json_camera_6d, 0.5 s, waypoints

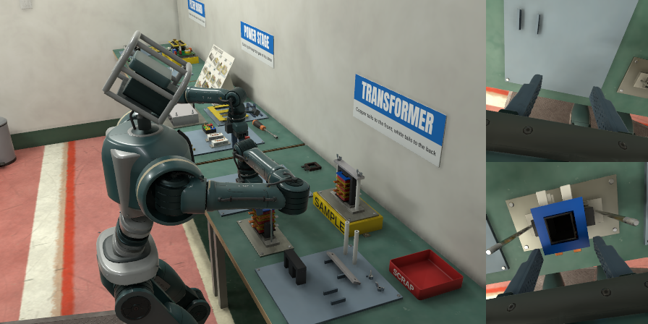R 39 145 1669, 15 88 46, 36 38 -85, 71. L -18 -47 1911, 4 90 43, 34 39 -85, 67. Base. Camera 1776, -4 -90 -43
{"right": {"position": [0.039, 0.145, 1.669], "rotation": [0.922, -0.288, 0.258, 0.358, 0.383, -0.851], "gripper": 0.071}, "left": {"position": [-0.018, -0.047, 1.911], "rotation": [0.940, -0.176, 0.291, 0.338, 0.394, -0.854], "gripper": 0.067}, "base": [0.000, 0.000, 0.000]}

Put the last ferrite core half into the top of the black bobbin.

{"right": {"position": [0.044, 0.114, 1.640], "rotation": [0.965, -0.221, 0.138, 0.220, 0.409, -0.886], "gripper": 0.068}, "left": {"position": [-0.018, -0.047, 1.911], "rotation": [0.940, -0.175, 0.291, 0.338, 0.394, -0.854], "gripper": 0.067}, "base": [0.000, 0.000, 0.000]}
